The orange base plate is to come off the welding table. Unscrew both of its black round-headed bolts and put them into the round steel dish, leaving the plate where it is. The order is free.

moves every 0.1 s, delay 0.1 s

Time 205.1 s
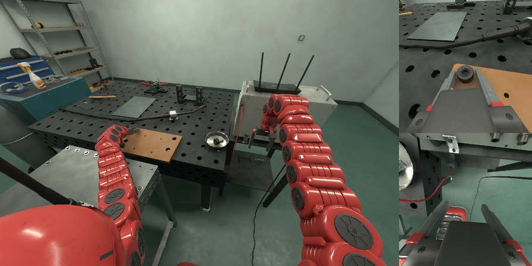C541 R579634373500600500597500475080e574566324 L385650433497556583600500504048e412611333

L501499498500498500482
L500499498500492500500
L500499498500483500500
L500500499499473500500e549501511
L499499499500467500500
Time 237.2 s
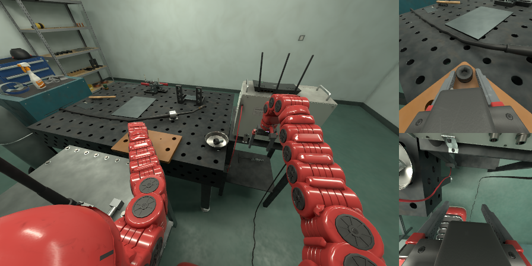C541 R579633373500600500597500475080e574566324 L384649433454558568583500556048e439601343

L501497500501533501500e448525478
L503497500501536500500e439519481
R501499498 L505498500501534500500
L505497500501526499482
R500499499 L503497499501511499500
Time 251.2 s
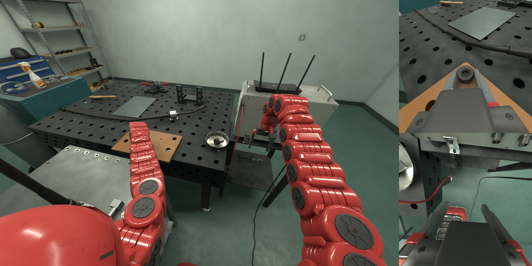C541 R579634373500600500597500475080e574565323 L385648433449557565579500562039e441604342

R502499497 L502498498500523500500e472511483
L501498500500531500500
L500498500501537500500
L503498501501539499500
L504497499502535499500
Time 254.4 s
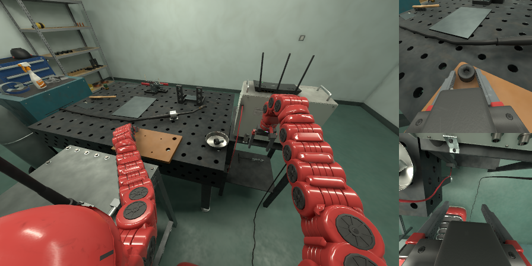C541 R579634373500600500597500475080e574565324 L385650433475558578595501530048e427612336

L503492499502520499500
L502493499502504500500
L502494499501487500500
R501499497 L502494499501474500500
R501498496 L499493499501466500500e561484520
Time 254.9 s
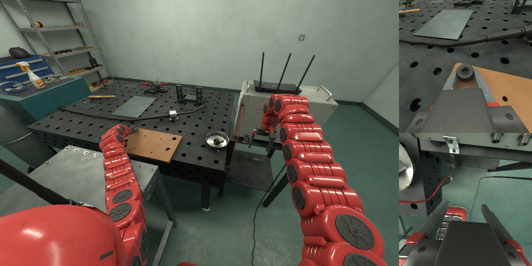C541 R579634373500600500597500475080e575565323 L386649432486558581599500516039e417613332

L498493498501463500500e566471527
R500500499 L500494497501466500500e560465529
L501493497501471500500e544476523
L502493496501481500510e525494514
L502494497501495500509e507502503
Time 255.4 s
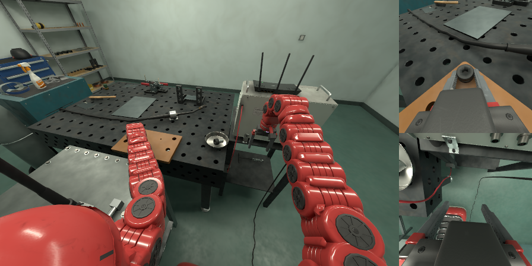C541 R579634373500600500597500475080e574565323 L384650432452557566581500559039e438605341

R501497495 L501495497501510500500e488507493
L501497498500523500500e470513483
L500498500500532500500
R499500499 L501497502501538500500
L504499500501539500500
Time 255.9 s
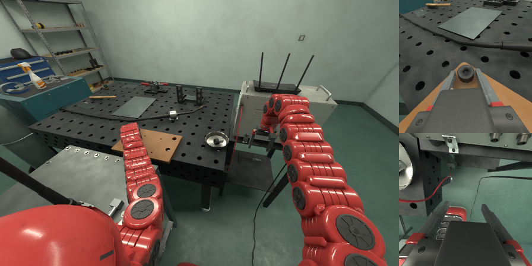C541 R579634373500600500597500475080e574565324 L384648433464558573590500543048e434609339

L505496500502535499500
R501499497 L504493499502526499482
L502494499501510499500
R500499498 L501495499501494500500
L501497499500479500500
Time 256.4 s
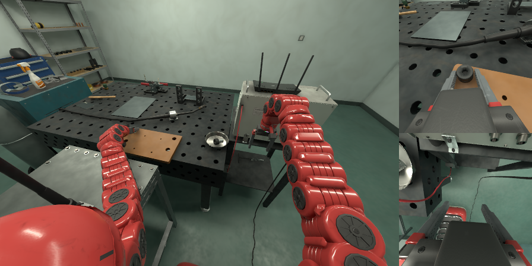C541 R579634373500600500597500475080e575565324 L385649433492557582600500510039e415612333

L500497499501469500500e556493517
L498496499501464500500e565476525
L499497498501463500500e566465531
L501497497500468500500e552470526
L502496496500476500510
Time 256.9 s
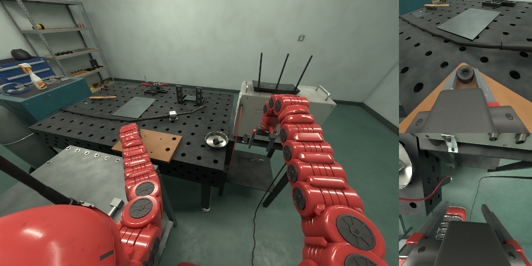C541 R579634374500600500597500475080e573565324 L383649434458556571586500550039e433607340

R498498498 L502497496499491500509e512499505
L502497497500506500500e494504497
L502497497500520499500
R501499498 L501498499500530500500e457518478
L500497501501536500500
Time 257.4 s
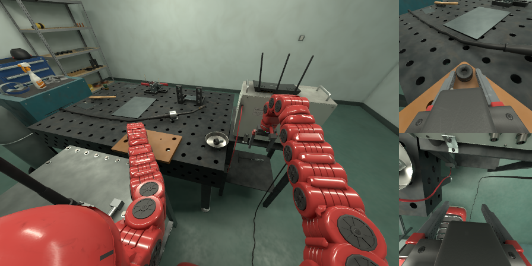C541 R579634373500600500597500475080e574565324 L385649433456557569585500553048e439607341

L502499501501539500500
R499499498 L504497500502536500500
L504495499502531499500
L503492499502521500500
hold
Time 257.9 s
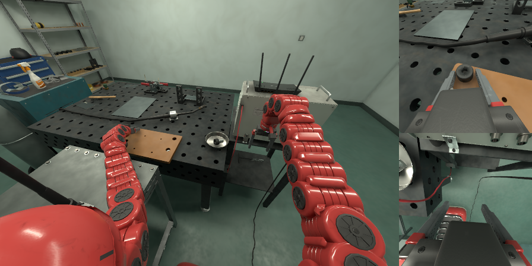C541 R579634373500600500597500475080e574565324 L385649433491557582599500511048e417613333

R501499498 L502495498
L501498498500502499500
hold
hold
R500499497
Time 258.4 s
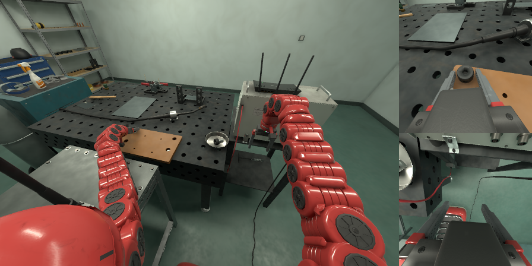C541 R579634373500600500597500475080e574565324 L385648433497556582600500504048e412611333

L501498499
hold
R501499498
L501499499500497500482
L500499499500491500500
L500500499500482500500
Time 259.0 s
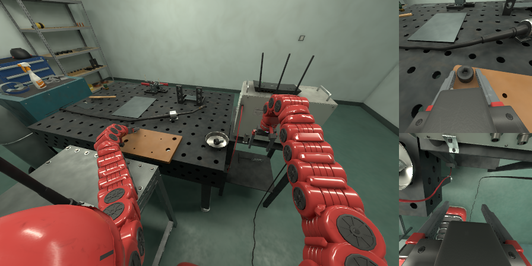C541 R579634373500600500597500475080e574565324 L385648433497557582600500504048e412610333

L499498499500472500500
L499498499500466501500
L499497499500464500500e565476527
L499498498500465500500e561467531
L500497498500470500500
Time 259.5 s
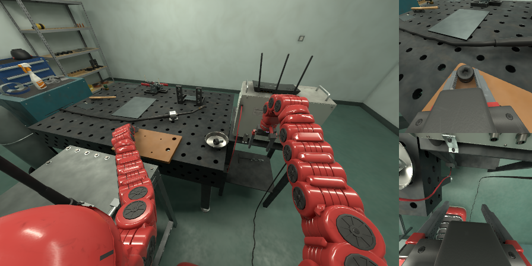C541 R579634374500600500597500475080e574565325 L384649434469557576592500538039e429610338

L501497497500478500510
L501497497500492500509e510501505
L501497497500507500500
L500497498500521500500
R501499497 L501497499500531500500e454521477
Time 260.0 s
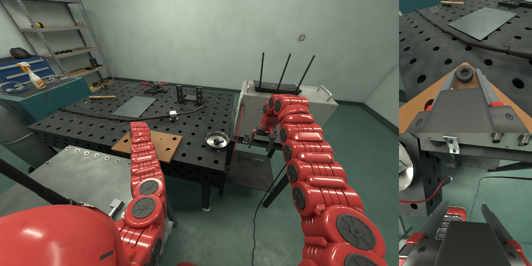C541 R579634373500600500597500475080e574565323 L385649433450557565580500561048e441605342

L501497501500537500500
L503498501501539500500
L504496500502536500500
R500498497 L504494499502529499482
L503492499502514499500
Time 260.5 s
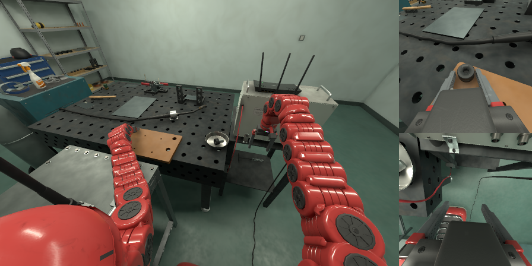C541 R579634373500600500597500475080e574565324 L385649433482558579598501521048e421612334

R500499498 L502494499501498499500
L501497499500481500500
L499497499500470500500
L498497498501465500500
L497497497501464500500e563469530
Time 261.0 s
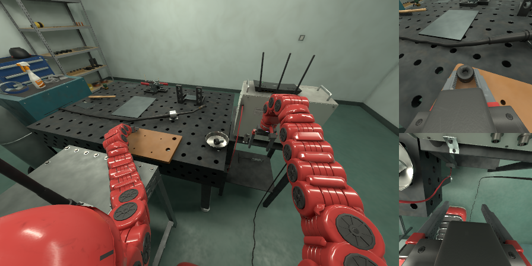C541 R579634373500600500597500475080e574565324 L385648433480557579597500525039e422613334

L500497497500468500500e554467527
L502497496500473500510
R498498498 L502497496499486500509
L502497496500501500500e501504499
L501497497500516500500
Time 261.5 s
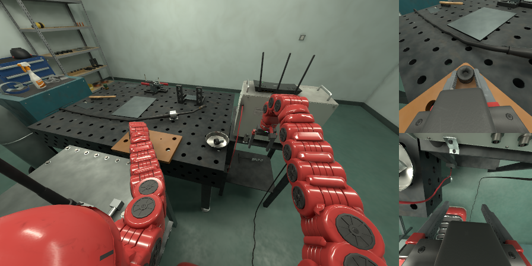C541 R579634373500600500597500475080e574565323 L384648432449557564578500562042e441604342

R502499496 L501496498500527500500e462518479
L500498500500534500500e444524476
Re498504503 L502497502501539500500
L504499500501538499500
R500499498 L504496499502534499482
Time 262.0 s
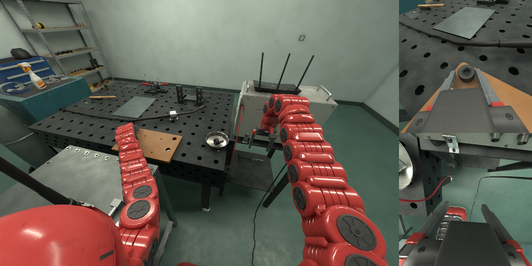C541 R579634373500600500597500475080e574565324 L384649433471558576594501535048e427611336

L503493499502520499500
L502493499502504500500
R501500498 L502496499501487500500
R501499498 L500496499501473500500
R501498497 L499496499501466500500
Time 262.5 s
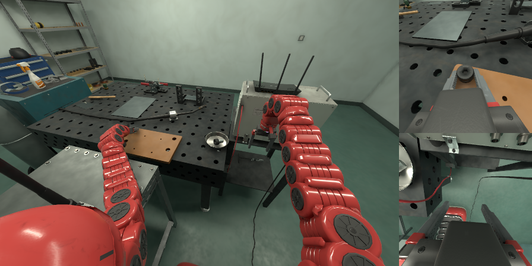C541 R579634373500600500597500475080e575567323 L385649432489557581599500513039e417613332

R500498497 L497496498501464500500e564473527
R500500499 L499496497500466500500e559465528
L501496497500471500500e545475525
R499499498 L501495496500480501510e527491516
L502496496500495500509e508502503
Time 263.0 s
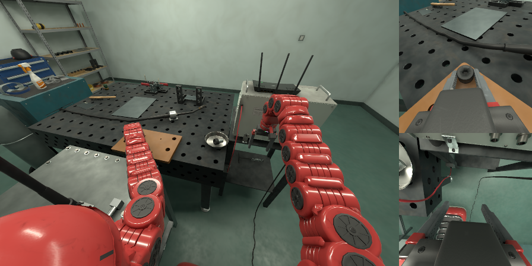C541 R579634374500600500597500475080e573566324 L384649434454557568583500556039e438604342

R500497495 L501496497500510500500e489505492
L501497497500523500500e470512483
R501500498 L500497499500531500500
L501498502501537500500
L503499501501539500500
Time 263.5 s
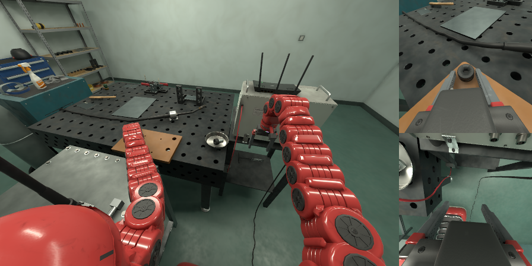C541 R579634373500600500597500475080e574566324 L384648433461557572588501547048e434608339

L504497500502535499500
L504493499502529499500
hold
R501499498 L503493498501510500500
L503497498
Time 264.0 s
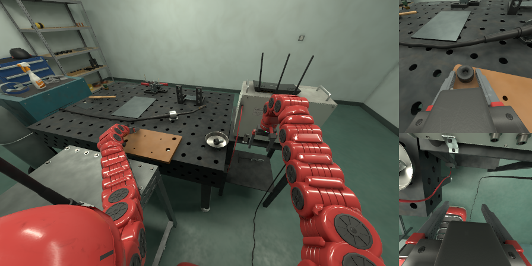C541 R579634373500600500597500475080e574566324 L385648433494557582600500507048e413611333

hold
hold
L500499499500494500482
R500499498 L500499499500486500500
L500499499500475500500
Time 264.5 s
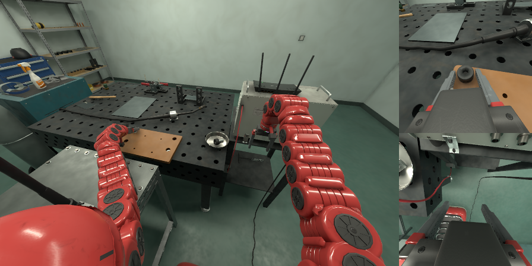C541 R579634373500600500597500475080e574566324 L385648433496557582600500504048e412611333

L499497499500468500500e557497513
R501499497 L498496499501464500500e566480523
L498496499501464500500e565466530
L499496498501467500500e554468528
L501496497500473500510e536486521
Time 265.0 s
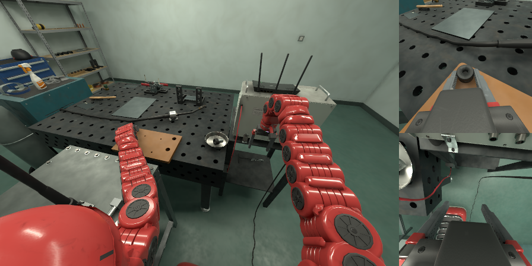C541 R579634374500600500597500475080e573566325 L384649435464557574590500544040e431608340

L501496496500486500508e517499509
R499497496 L501496497500501500500
L500496497500516500500
R501499497 L501497499500527500500e463516479
L500498501501535501500
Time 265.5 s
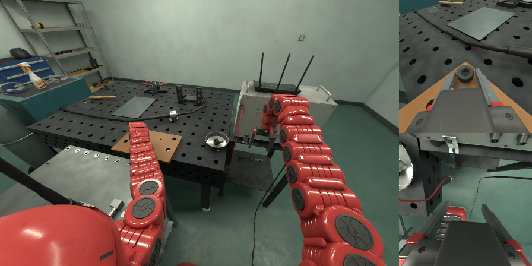C541 R579634373500600500597500475080e574566324 L385648433452557567581500558048e439606342

L502497502501539500500
L504498500501538500500
R500499498 L505495499502534499482
L503492499502520499500
L502494498502504499500
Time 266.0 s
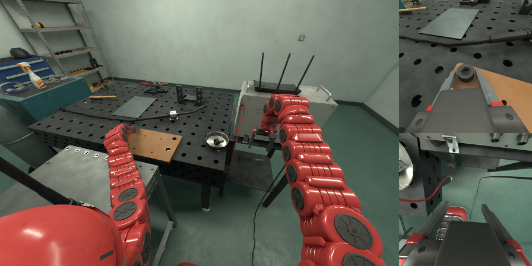C541 R579634373500600500597500475080e575566324 L385649433486558580599501516048e418612334

R500499498 L501495499501487500500
L500495498501474500500
L498494499501466500500e560485521
L497494498501464500500e565469528
L499495497500466501500e561463529
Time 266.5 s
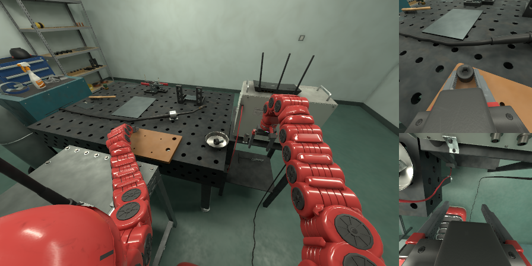C541 R579634374500600500597500475080e574566324 L385649434476557578595500530039e424612336

L501494496500471501500e546476523
R498499499 L501494496500480500510e525494514
L501495496500495500509e506502503
R501497495 L501495497500510500500e488505493
R502499496 L502497498500523500500e471513482
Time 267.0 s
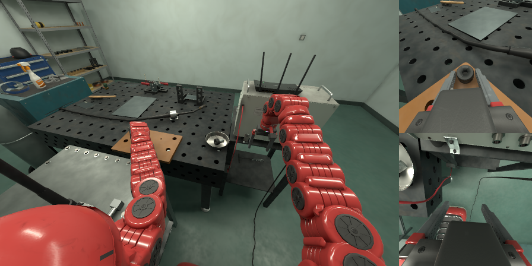C541 R579634373500600500597500475080e574566323 L385648432449557565579500562047e441604342

R500500498 L501498500500532500500
L501498501501537500500
L503498500501539500500
L504497499502535499500
R501499498 L504493499502526499482
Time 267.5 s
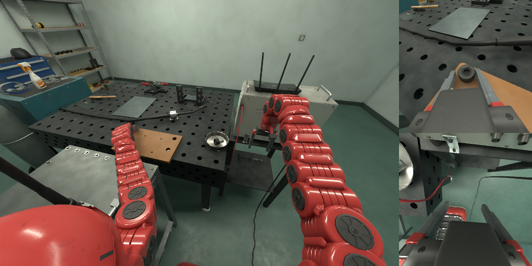C541 R579634373500600500597500475080e574566324 L385649433476558578596501529048e424612335

L503494499502510499500
L502495499501494500500
R501499498 L501496499501478500500
R501498497 L499495499501469500500e556490517
L498495498501464500500e565476525
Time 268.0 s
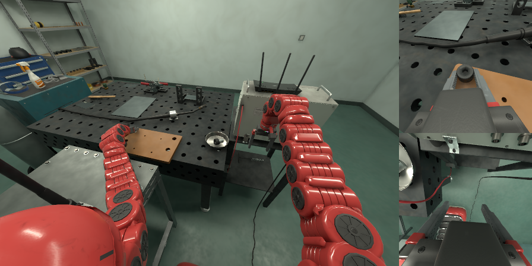C541 R579634373500600500597500475080e575566323 L385648432486557581598500517039e419613332

L498495498501464500500e563466530
L500495496500469500500e550471525
L501495496500475500510
L501495496500489500509e514497507
R500497496 L501495497500504500500e495504498
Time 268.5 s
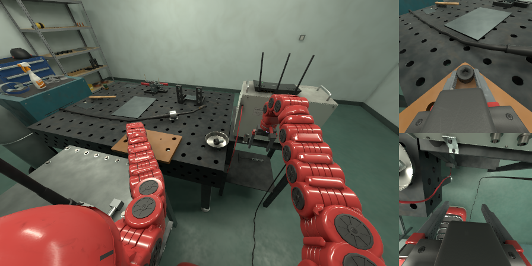C541 R579634373500600500597500475080e574566323 L384649433452557566581500559039e440604342

L501496498500519500500e477509486
L501498499500529501500e460519478
R499500498 L500498501501536501500
L503498501501539500500
L504498500501537499500
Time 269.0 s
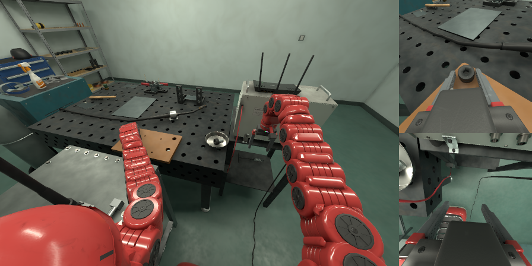C541 R579634373500600500597500475080e574565324 L384648433465557574591501542048e431609337

L505495499501532499500
L503492499502522499500
hold
R501499498 L502496498501506500500
hold
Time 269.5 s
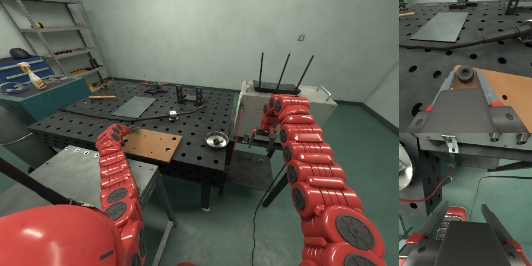C541 R579634373500600500597500475080e574566324 L385648433496557582600500505048e413610333

hold
R500499498 L501498499
hold
L500498499500497499482
L500499499500491499500
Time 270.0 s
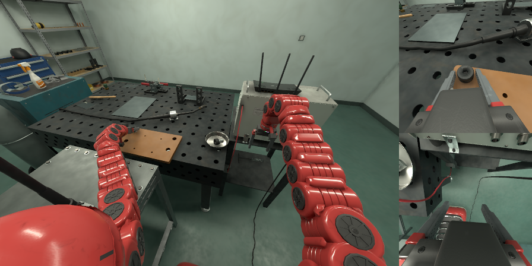C541 R579634373500600500597500475080e574566324 L385648433497557582600500503048e412610333

L500499499500483500500
L499499499500473500500
L499498500500467500500
L498498499500464500500e566474527
L498499498500465500500e562466530
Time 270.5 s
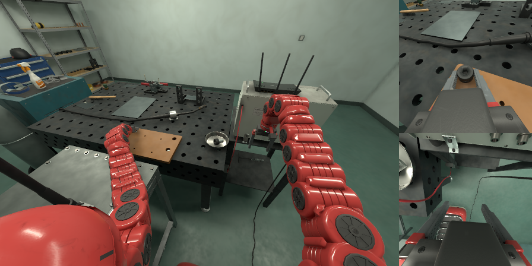C541 R579634373500600500597500475080e574566324 L385648433478557579596500527039e423613335

L500498498500469500500e550469526
L501498497500476500510
L501498497499491500509
L501498497500506500500e494505496
R501498496 L501498498500520499500
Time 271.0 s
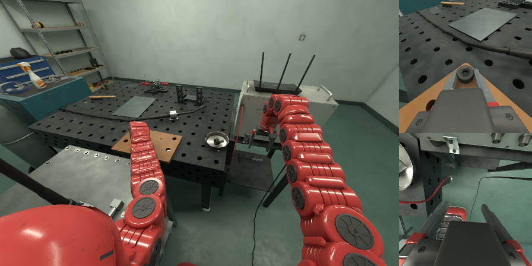C541 R579634373500600500597500475080e574565323 L385648432449557564578500562041e442605342

R501499497 L501496499500530500500e456520477
L500497500500536500500e440523476
L503498502501540500500
L504497500502537499500
L505495499502531499482
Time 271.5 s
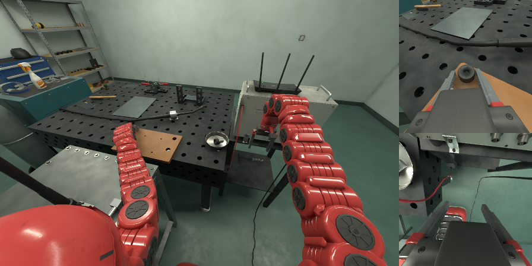C541 R579634373500600500597500475080e574565324 L384648433474558577595501532048e426611336

R501499498 L503491499502515500500
L502493499501499500500
R500499498 L501494499501482500500
R500499497 L499494499501470500500
L498494498501465500500
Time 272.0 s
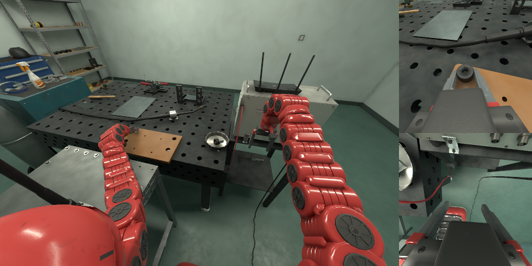C541 R579634373500600500597500475080e575565323 L385649432488558581599500515039e418612332

L497494497501464500500e563469528
L500494497500468500500e554467526
L501494496500473500510
L501494496500484501509
R499497496 L501494497500499501500e502502501
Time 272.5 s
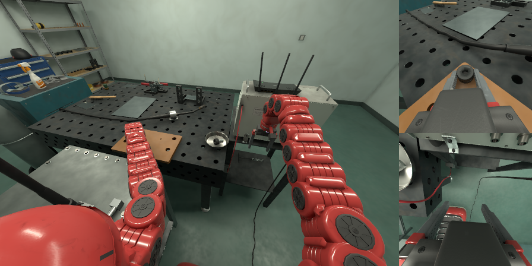C541 R579634373500600500597500475080e574565323 L384648433453558567582500558039e439604342

L502495498501515500500e484506489
L502497499500527500500e465515479
L501499500501534500500
R499499499 L502497501501538500500
L504499500501538499500
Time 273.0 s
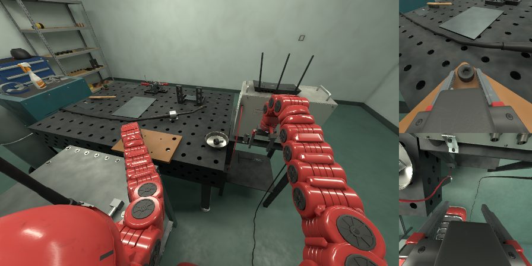C541 R579634373500600500597500475080e574565324 L384648433463558573589500545048e433608338

L504497499502534499500
L503493500502522499482
L502493499502506500500
R500499498 L501494499501489500500
L501494499501474500500
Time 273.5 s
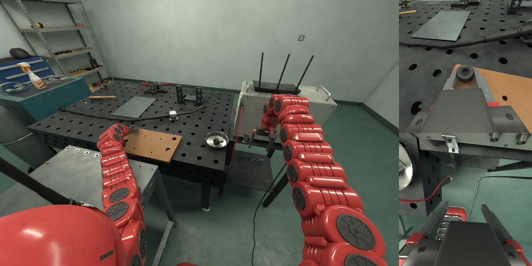C541 R579634373500600500597500475080e575565324 L385649433493558581600500509039e415611333

L498494499501466500500
L497494498501463500500e565472527
L499494497501466500500e559467528
L501494497500470501500e547475524
L501494496500479501510e528491515
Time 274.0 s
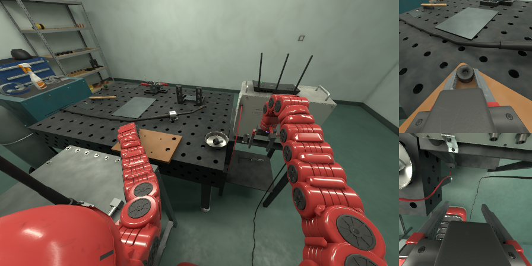C541 R579634374500600500597500475080e574565324 L384649434461557572588499548039e434606341

L501494496500493500509e509500503
R500497495 L501495497501509500500e490505495
L502496497500522500500e473511484
R500500498 L501498500500531501500e454522478
L501498502501537500500
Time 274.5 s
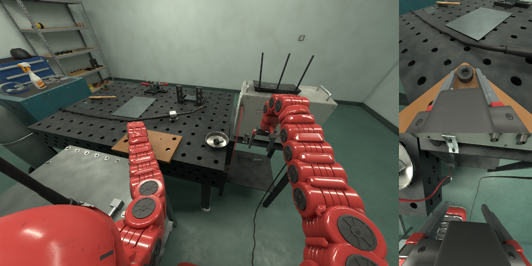C541 R579634373500600500597500475080e574565324 L385648433455558568583500555048e438606341

R499499499 L503499501501539499500
L504497500502536499500
L504494499502530499500
L503492499502519500500
R501499498
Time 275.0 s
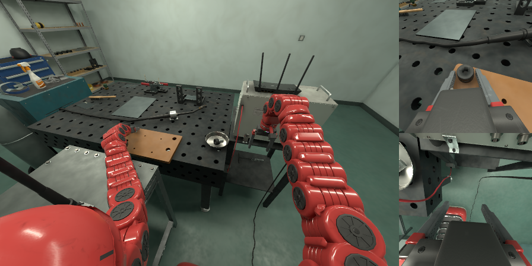C541 R579634373500600500597500475080e575565324 L385649433490558581599500513048e416611334

L502497498
R501499498
hold
hold
R501499498 L501498499
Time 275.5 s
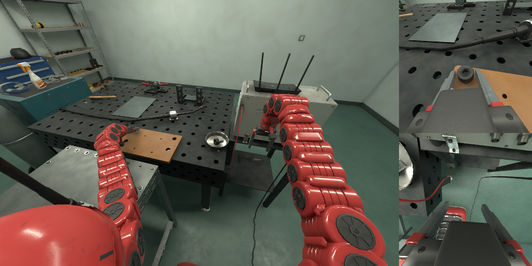C541 R579634373500600500597500475080e574565324 L385647433497557582600500504048e412610333

L501498499500499500482
L501499499500493500500
L501499499500485500500
L500499499500475500500
L499498499500468500500e558493515
L499498499501465500500e565479524
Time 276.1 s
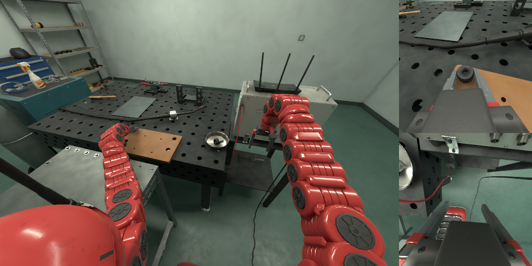C541 R579634373500600500597500475080e575565323 L385647432486557581599500517040e418613332

L499498498500465500500e564465529
L500498497500469500500e551471526
L502498496500474500510
R498498497 L502498496500488500509e516498509
L502499497500502500500e499504499
